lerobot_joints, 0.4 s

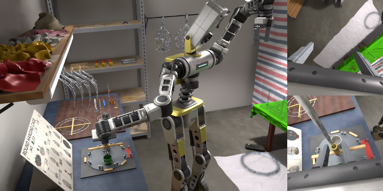R joints 70 46 107 65 -125 -88 -81, -4 -645 126, -64 35 -69, 49 87 0, 32. L joints 159 19 -127 74 -30 105 -139, 379 136 531, 0 0 -100, 0 100 0, 110. Torso joints 482. Base. Camera 949 -1166 791, -71 59 -38, 66 75 -6
{"right_j1.pos": 69.5, "right_j2.pos": 46.3, "right_j3.pos": 107.5, "right_j4.pos": 64.9, "right_j5.pos": -124.8, "right_j6.pos": -88.0, "right_j7.pos": -80.7, "right_grip.pos": 29, "left_j1.pos": 158.6, "left_j2.pos": 19.5, "left_j3.pos": -127.4, "left_j4.pos": 74.2, "left_j5.pos": -29.7, "left_j6.pos": 105.2, "left_j7.pos": -139.3, "left_grip.pos": 100, "t1.pos": 482.3, "forward.pos": 0.0, "left.pos": 0.0, "turn_left.pos": 0.0}

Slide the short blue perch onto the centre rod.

{"right_j1.pos": 70.9, "right_j2.pos": 46.7, "right_j3.pos": 105.1, "right_j4.pos": 62.9, "right_j5.pos": -125.1, "right_j6.pos": -90.4, "right_j7.pos": -80.1, "right_grip.pos": 29, "left_j1.pos": 158.6, "left_j2.pos": 19.5, "left_j3.pos": -127.4, "left_j4.pos": 74.2, "left_j5.pos": -29.7, "left_j6.pos": 105.2, "left_j7.pos": -139.3, "left_grip.pos": 100, "t1.pos": 482.3, "forward.pos": -0.2, "left.pos": 0.0, "turn_left.pos": 0.0}
